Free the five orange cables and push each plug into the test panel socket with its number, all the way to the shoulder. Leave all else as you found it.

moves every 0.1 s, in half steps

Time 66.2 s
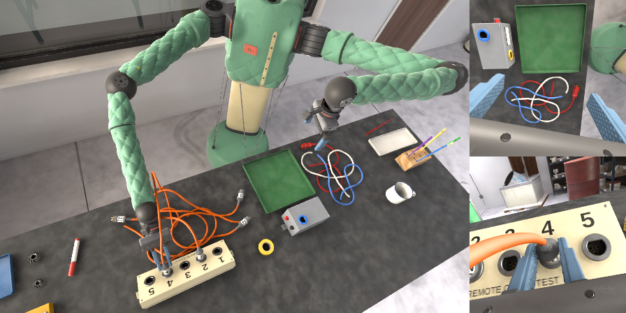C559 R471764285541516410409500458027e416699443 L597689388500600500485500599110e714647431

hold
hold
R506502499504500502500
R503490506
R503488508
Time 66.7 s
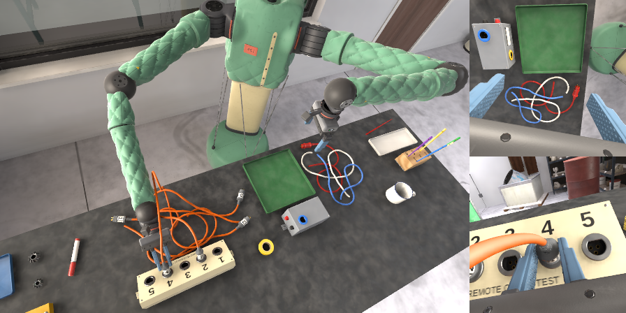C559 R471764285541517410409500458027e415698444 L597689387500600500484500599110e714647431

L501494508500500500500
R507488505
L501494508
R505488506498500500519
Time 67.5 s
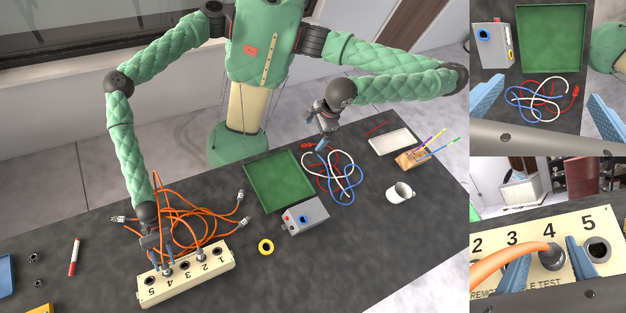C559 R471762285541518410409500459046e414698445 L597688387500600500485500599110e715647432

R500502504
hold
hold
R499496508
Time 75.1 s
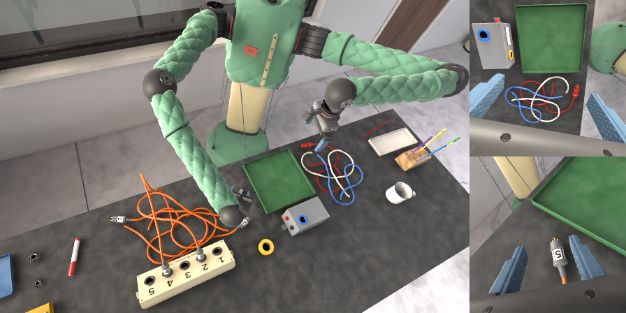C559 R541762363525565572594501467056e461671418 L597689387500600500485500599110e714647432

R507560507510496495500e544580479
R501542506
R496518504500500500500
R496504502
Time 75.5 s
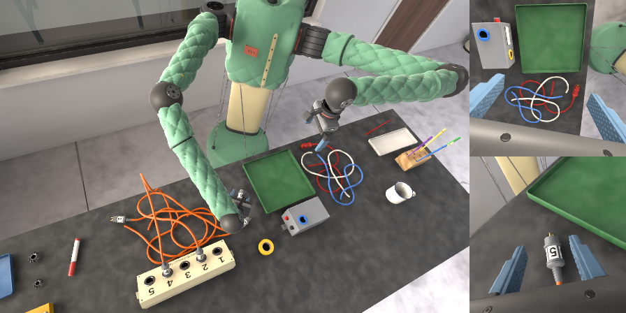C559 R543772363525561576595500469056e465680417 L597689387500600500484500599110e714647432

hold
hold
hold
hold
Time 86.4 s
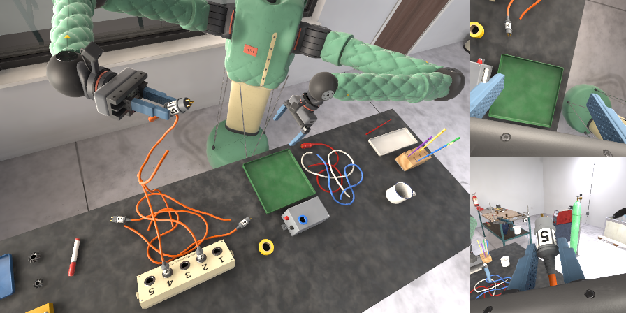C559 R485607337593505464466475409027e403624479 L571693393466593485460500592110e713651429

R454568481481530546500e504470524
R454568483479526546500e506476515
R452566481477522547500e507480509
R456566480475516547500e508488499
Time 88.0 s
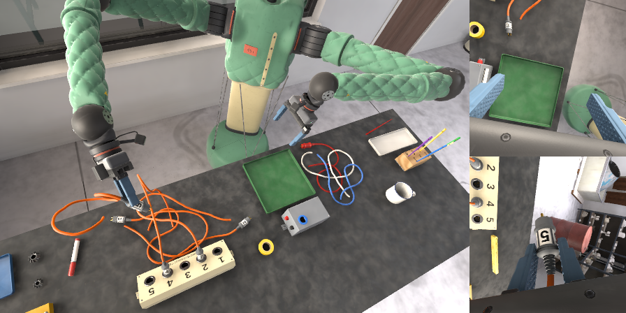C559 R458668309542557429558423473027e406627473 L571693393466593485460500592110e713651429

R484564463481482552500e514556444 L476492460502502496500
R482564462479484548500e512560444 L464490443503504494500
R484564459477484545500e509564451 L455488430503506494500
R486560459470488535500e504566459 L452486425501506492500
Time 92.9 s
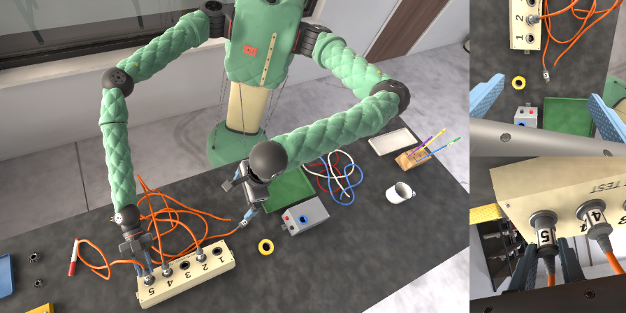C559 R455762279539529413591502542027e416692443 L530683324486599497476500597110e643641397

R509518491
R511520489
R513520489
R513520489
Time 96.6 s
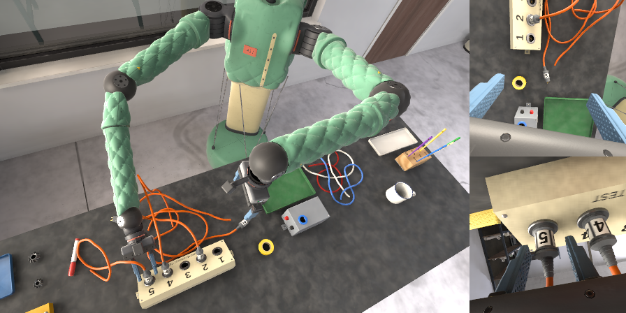C559 R457765277539530413591501541046e417693442 L530684323486599497476500597110e644641397

R481482548498500504500
R478480557497498506500 L502496504
R466478564493496515500
R460468564490494523510
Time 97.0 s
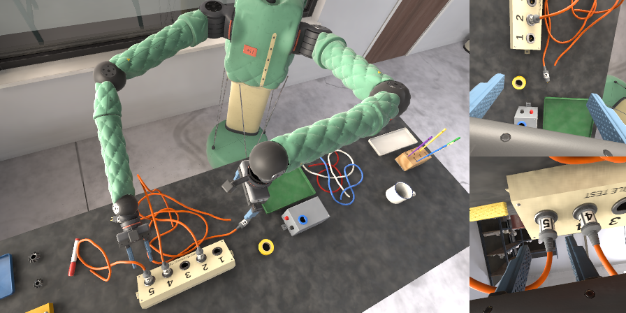C559 R450760289538530412590509542046e405693453 L530683323486599497476500597110e644641397

R458456559491496529500
R459438551491496531500
R466422536497498526500
R468410521504504520500
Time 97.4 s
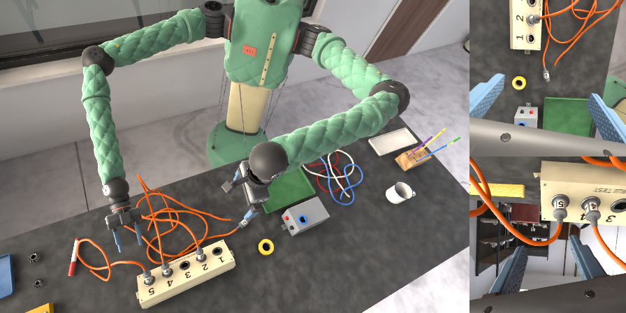C559 R440748300533533412585530543056e394685466 L530684323486599497476500597110e644642397

R475408509511510507500
R476408502514516497500 L506498501
R474418497516526482500
R471434491521538468500 L502496504
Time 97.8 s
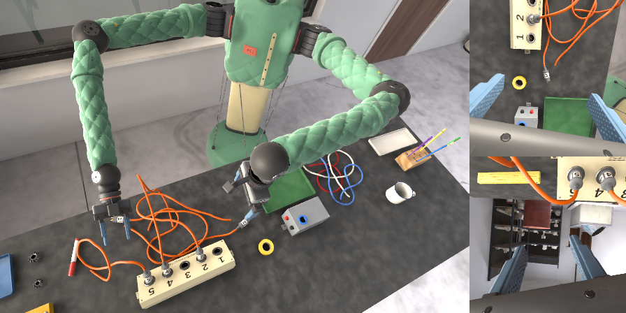C559 R434729300523540411590524535056e397660467 L531684323486599497476500597110e644642397

R467456487523550451500
R467476487522560439500e521508470 L500496502
R467492489519566432500e509544473 L500498502
R467496493517568430500e509548473
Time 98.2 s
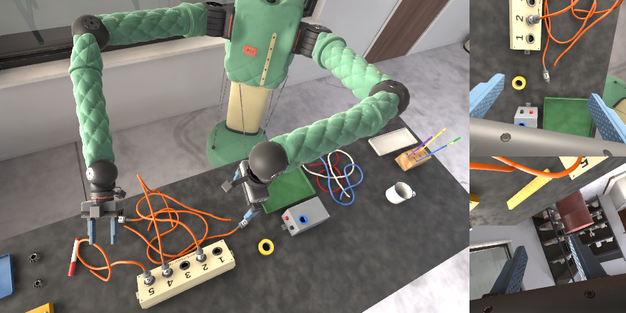C559 R425723297505549413597479493056e398659466 L530683323486599497476500597110e643642397

R468496501515570430500e511542473
R471496507513572430500e515532472
R471500513513574430500e519526470 L506496503
R474500517511574432500e521524468
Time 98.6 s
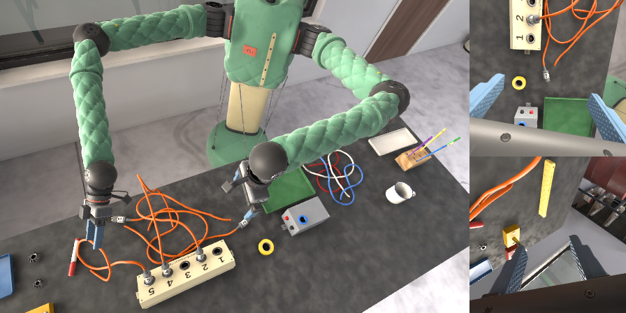C559 R418723297488560421557439445056e398663464 L530684323486599497476500597110e644642397

R476504523511576434500e521522470
R479506526509576437500e521518470
R481504530510578439500
R486504536510578441500
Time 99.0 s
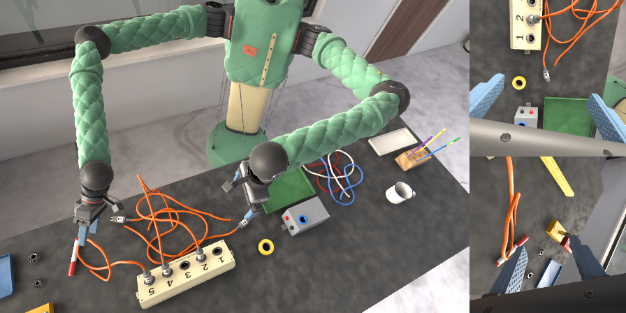C559 R412725302479574436485433427056e399665463 L530684323486599497476500597110e644642397

R490502541510582443500
R493502545513584446500
R497502549513586450500e523508471 L502496504
R499500552515586452500e523504471
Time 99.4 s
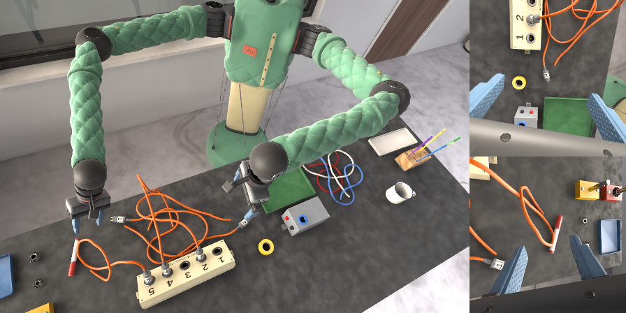C559 R410726312479588457421459454056e400665462 L530684323486599497476500597110e644642397

R502494556518588456500e523504471
R504492562520590458500e519508474
R506490562520592464500e519508474
R508488559523592467500e520510476
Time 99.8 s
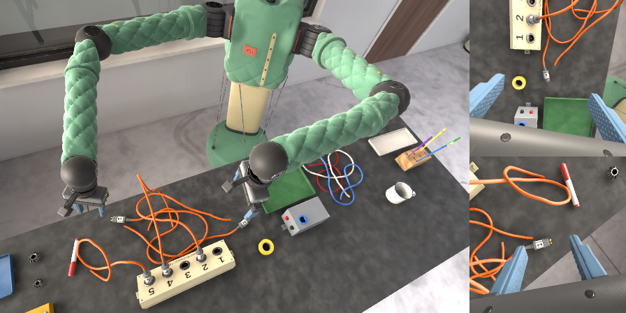C559 R410726324488598482402491515056e400664462 L530684323486599497476500597110e644642397

R509486551519592472500e519506474
R506488542516596478500
R507488529512598485500
R506492519507600491500
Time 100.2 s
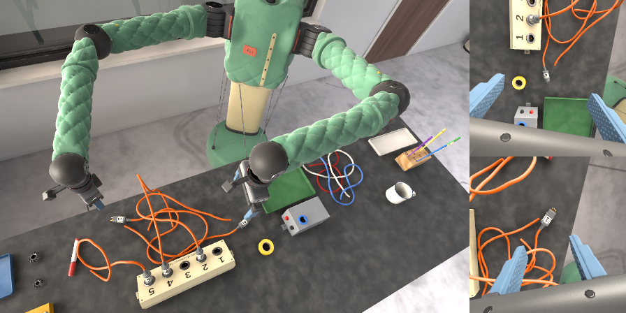C559 R412724333499600498436501576056e400663462 L530684323486599497476500597110e644642397

R503494510504592498500
R503494506502582500500
R502494502500564500500e521502474
R502496502500544500500
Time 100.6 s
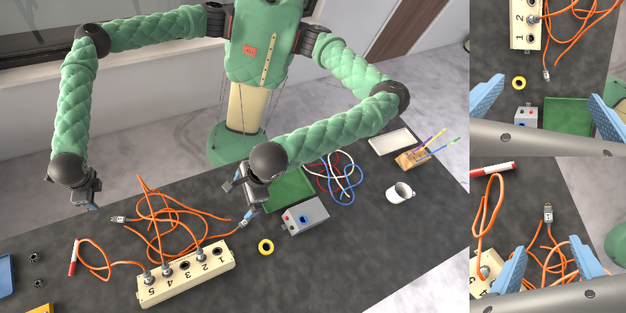C559 R412724334500600500490500600056e400662462 L530684323486599497476500597110e644642397

R502496502500526500500
hold
hold
hold
hold
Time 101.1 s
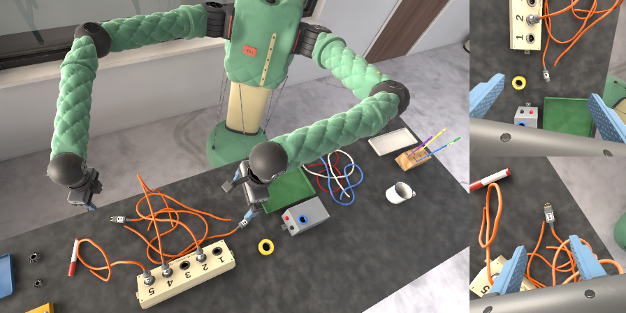C559 R412724334500600500502500600056e400661462 L530684323486599497476500597110e644642397

hold
R506494501
R508494501
hold
hold
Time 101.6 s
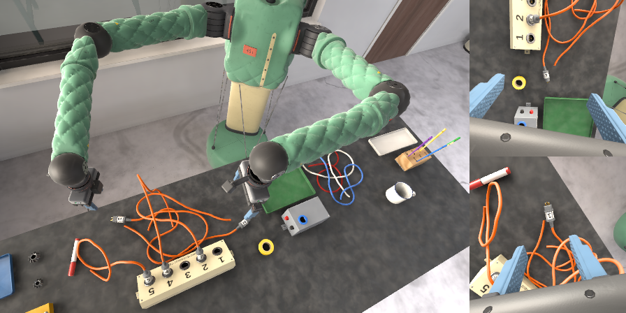C559 R413724334500600500502500600056e400661462 L530684323486599497476500597110e644642397

R492518503501500514500 L517508512500494498460
R480542504501500528500 L533520523502488496460
R476558504500502538500 L547526529504486496460
R472568505501502546500 L554530533504482496460e530510503
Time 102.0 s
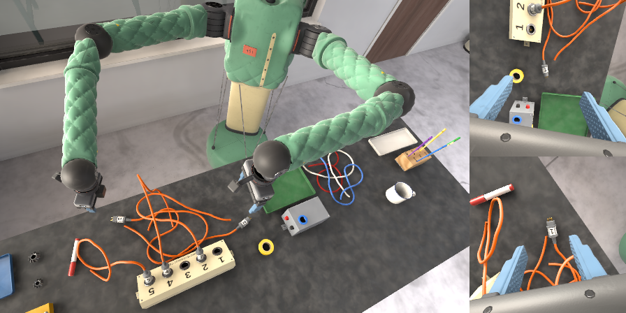C559 R409730334487599500502500600056e401661461 L534687326488599497470500596089e650643398

R468576503501502552500 L558536538503480494478
R466580504502502556500 L560538540503478494500
R466582506502500556500 L560542540503478494500
R476578504501500552500 L561540542503478494500e537516506
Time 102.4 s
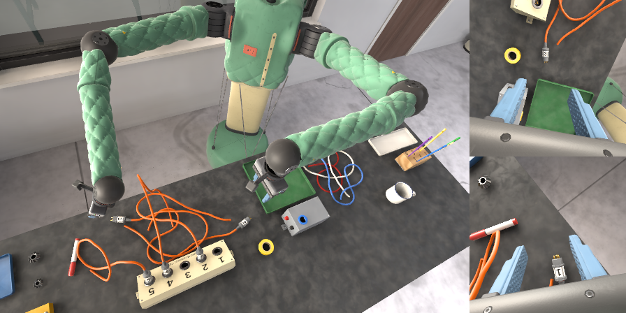C559 R401750335446584502503499600056e407664454 L548697335494600497454499589056e663643401

R492572503501500544500e546564443 L561540544503478494500e537512508
R514562503500500536500 L561538542503478494500e535514508
R537554504500502524500 L552532537503482494500e527518505
R554542500499502514500e546558455 L543526530504486496500e518518502
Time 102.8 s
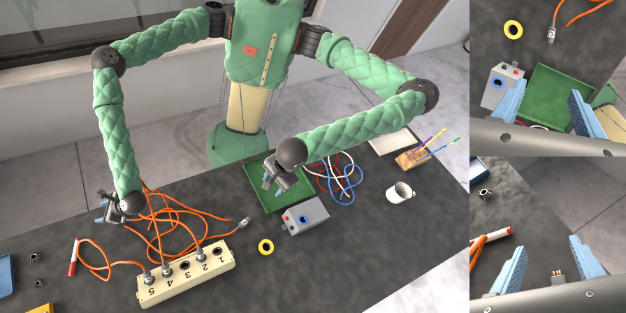C559 R403765335426567503504500600056e414672445 L560705343499600499441500580056e674644405

R560536500e533566466 L533518523504490498500e508514499
R550528501 L520510514502492498500e500512496
R538518502 L509502509
R524508501
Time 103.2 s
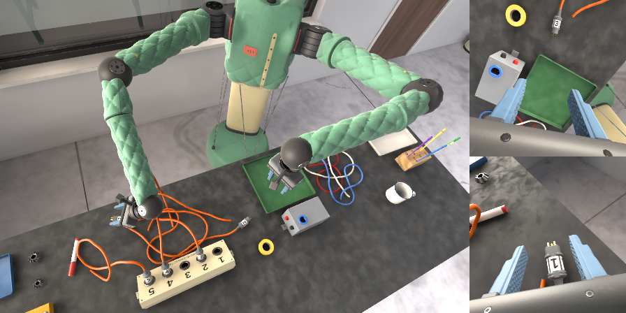C559 R414771334424565503504500600056e417679442 L565709346500600500436500577056e678645406

R512504503
hold
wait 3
L500498502
R498496502 L498498502
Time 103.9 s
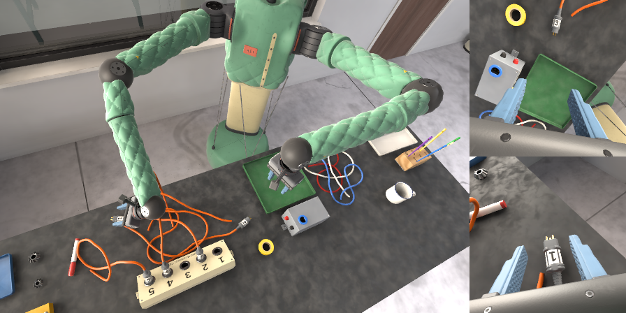C559 R415772334424565503505500600056e418680441 L565709346500600500436500577056e678645406

R498496502
hold
hold
R498510504500498500482
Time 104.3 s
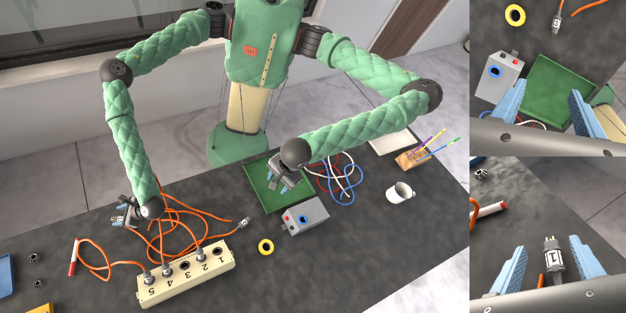C559 R415773334424565503504500600056e418680441 L565709346500600500436500577056e677645406

R498524504
R502536504500500502500
R508536503500500502500
R512532503
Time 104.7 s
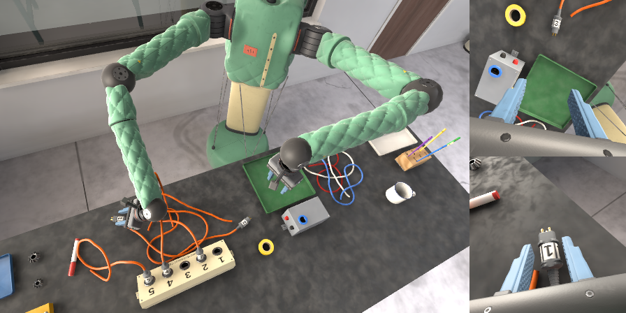C559 R416781335424565503504500600038e419684440 L565709346500600500436500577056e677645406

R516522502
R516514502
R512506503
R506500503
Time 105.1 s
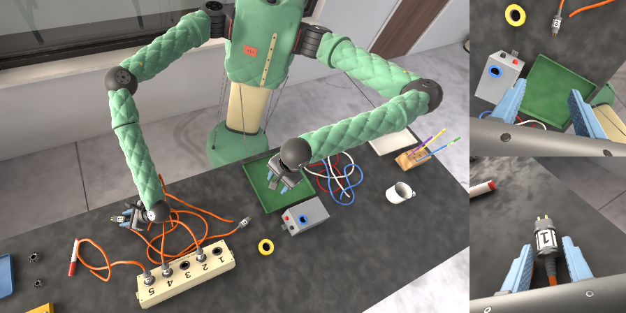C559 R419784334424565503504500600038e421687439 L565709346500600500436500577056e677645406

hold
R502498502500500500462
hold
hold
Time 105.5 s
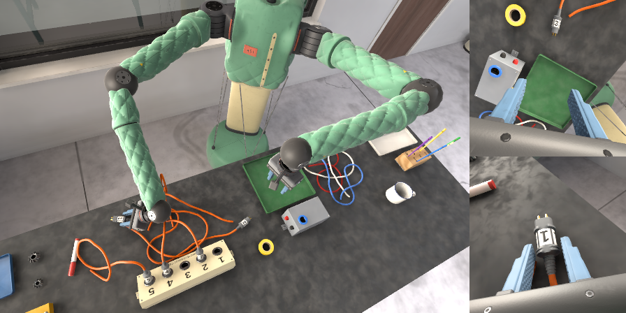C559 R419784334424565503504500600028e421687439 L565709346500600500436500577056e677645406

hold
hold
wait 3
R490486517506496503500
R479474530511492507500
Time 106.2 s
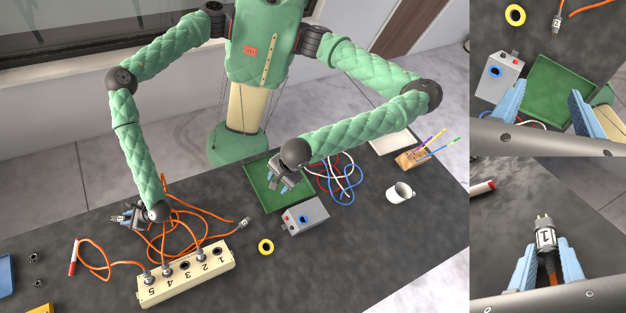C559 R419784335423564503503500600027e420686439 L565709346500600500436500577056e677645406

R472462539513490507500
R473454547517488508500
R478450555517488510500
R488444560513488509500
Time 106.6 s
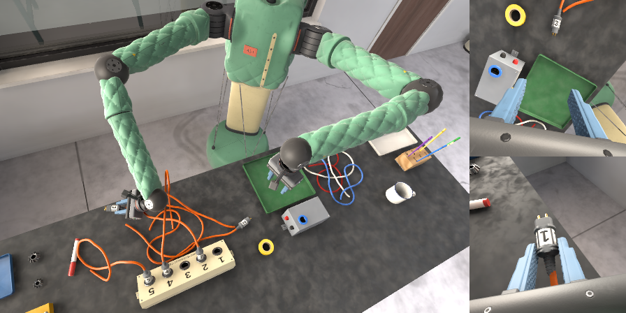C559 R413775345419558503494487599027e413678446 L565709346500600500436500577056e677645406

R503442564509490507500e478460524
R517440569507492505500
R530436571505494506500
R534436573504496504500
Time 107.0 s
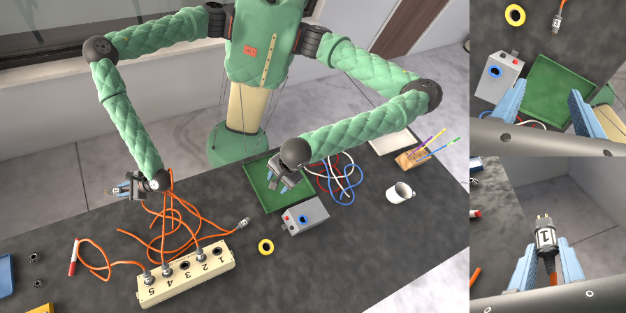C559 R415762360416555499487482598027e405667455 L565709346500600500436500577056e677645406

R538436574502494504500
R538434574502494504500e485466526
R536432573500492504500e483464530
R531428569498486504500e482462536
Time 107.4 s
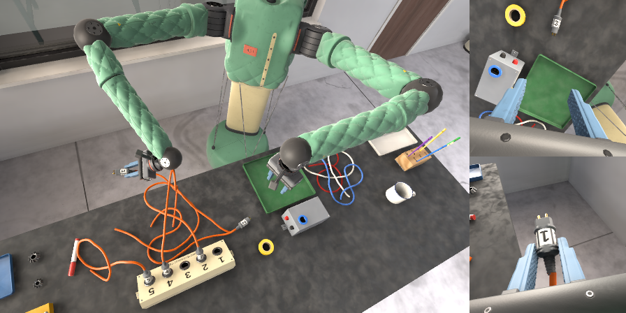C559 R423748375415552495483481597027e399658465 L565709346500600500436500577056e677645406

R521420568497480506500e473458551
R513410563493472507500e470456563
R502402556489464509500e461456585
R495396553485458512500e452464603
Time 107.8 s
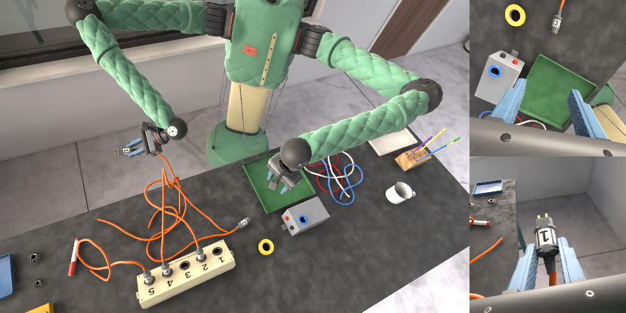C559 R426730389415547474464485592027e390647482 L565709346500600500436500577056e677645406

R493392551485454512500e450472620 L500496502
R495388549483452510500e448490636
R500384538481454508500e452508636
R507382525481458506500e459526623
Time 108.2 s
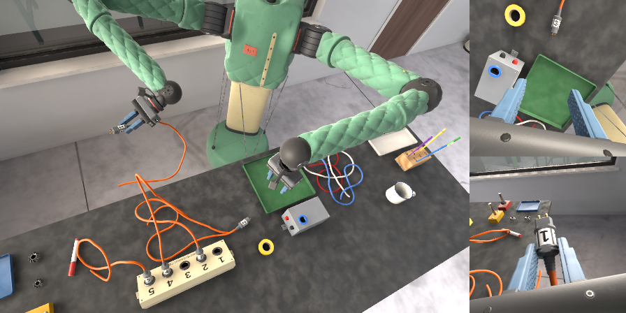C559 R425706399427535441435492576027e378645514 L565709347500600500436500577056e677645406

R517380506478464502500e464558594
R525374491476466500500e467582570
R526374481476470499500e480560542 L504500500
R530374477475472495500e493520525
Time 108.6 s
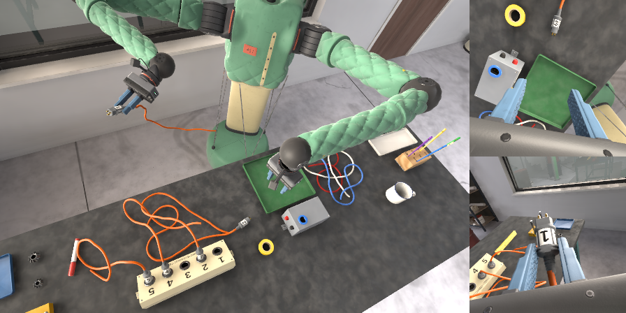C559 R428683399442525422420501560027e371658532 L565709347500600500436500577056e677646406

R532384479477476494500e497496514
R528400483481480496500e500492504 L504496504
R521428490488484497500e502494500
R513454493492490497500e502492496
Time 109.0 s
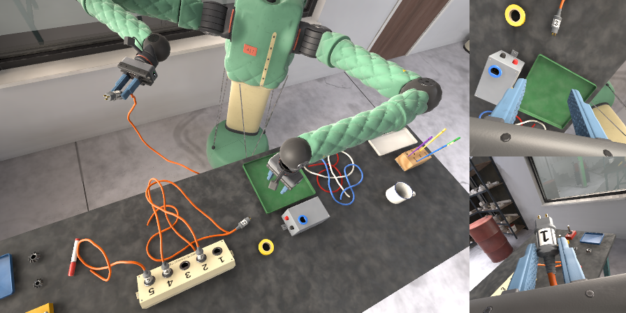C559 R434659394458513410411512543027e371658536 L565709346500600500436500577056e677645406

R506476497
hold
hold
hold
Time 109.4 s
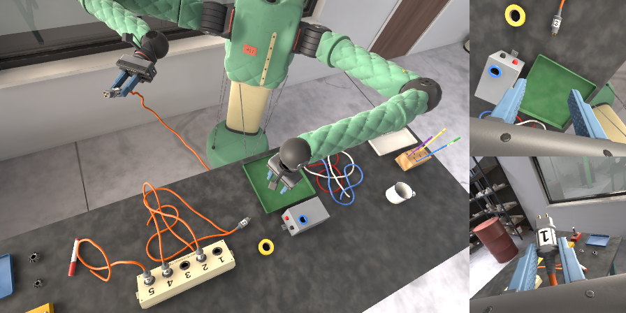C559 R434657393460512409410514541027e371657536 L565709346500600500436500577056e677645406

hold
hold
R506496501
hold
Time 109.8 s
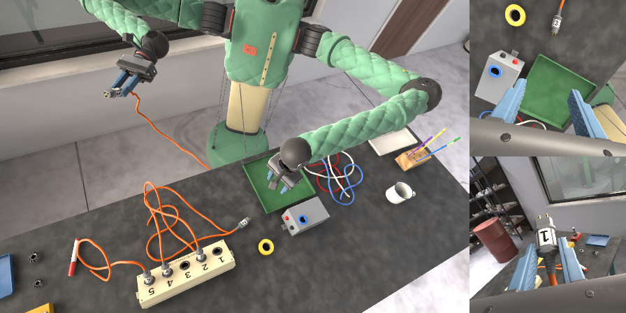C559 R434657393460512409410514541027e371657536 L565709346500600500436500577056e677645406

R506496501
hold
R504496504
hold
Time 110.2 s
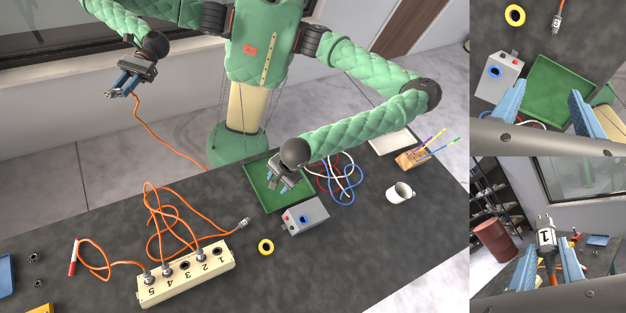C559 R435657393460512409410514541027e371657536 L565709346500600500436500577056e677645406

hold
hold
hold
hold
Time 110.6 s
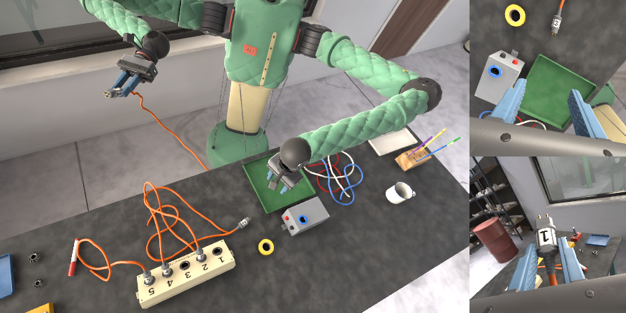C559 R435657393460512409410514541027e371657536 L565709346500600500436500577056e677645406

hold
hold
hold
hold
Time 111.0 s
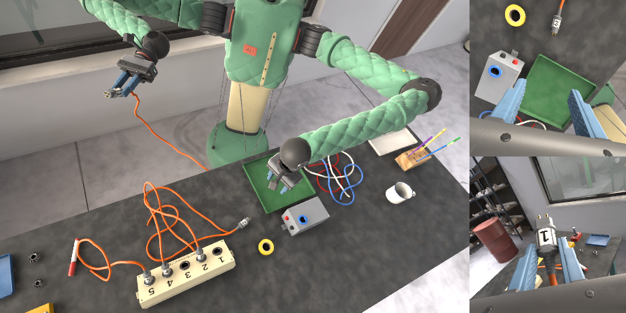C559 R435657393460512409410514541027e371657536 L565709346500600500436500577056e677645406

hold
R511470489500496496500
R521442474499494494500
R532430458499492492500e517448454
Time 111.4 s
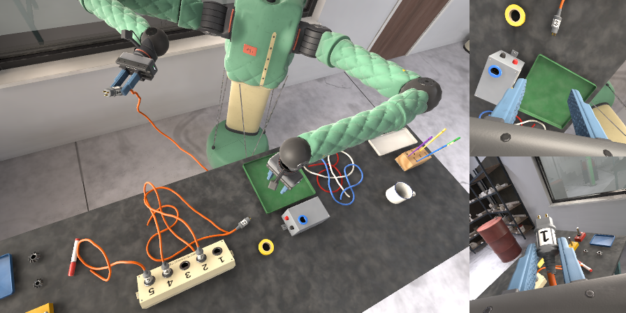C559 R436653391462513408410516540027e372654533 L565709347500600500436500577056e677645406

R537434448501492492500e522442445
R542456435503492492500e527444433
R546484425503492490500e530454420
R547518415505492489500e533466408
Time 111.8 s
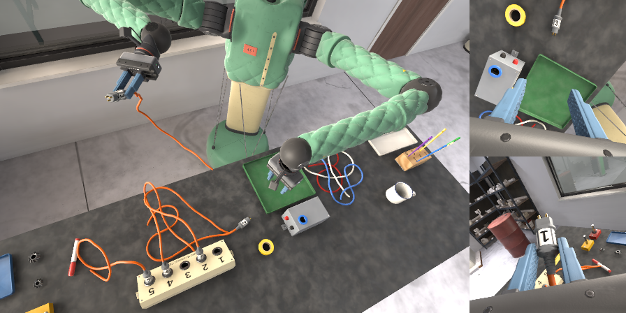C559 R445642376469517406409522534027e377642521 L565709346500600500436500577056e677645406

R551544406507494491500e537474396
R552558404509494491500e541480391
R557564406511492491500e543488393
R564568415513488493500e544494399
